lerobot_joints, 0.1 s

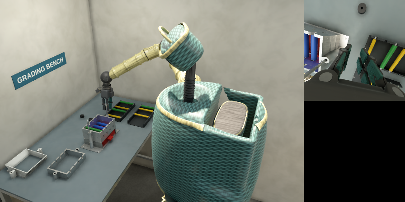R joints 119 50 37 93 117 58 22, 777 -401 137, -1 14 -99, 5 -99 -14, 27. Torso joints 699. Base. Camera -201 869 1084, 38 -78 -50, -90 -43 -1
{"j1.pos": 119.1, "j2.pos": 50.4, "j3.pos": 37.3, "j4.pos": 92.8, "j5.pos": 117.4, "j6.pos": 58.1, "j7.pos": 22.1, "grip.pos": 24, "t1.pos": 699.5, "forward.pos": 0.0, "left.pos": 0.0, "turn_left.pos": 0.0}

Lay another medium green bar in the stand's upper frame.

{"j1.pos": 118.4, "j2.pos": 52.1, "j3.pos": 35.5, "j4.pos": 90.6, "j5.pos": 115.0, "j6.pos": 58.2, "j7.pos": 19.3, "grip.pos": 24, "t1.pos": 699.5, "forward.pos": 0.0, "left.pos": 0.0, "turn_left.pos": 0.0}
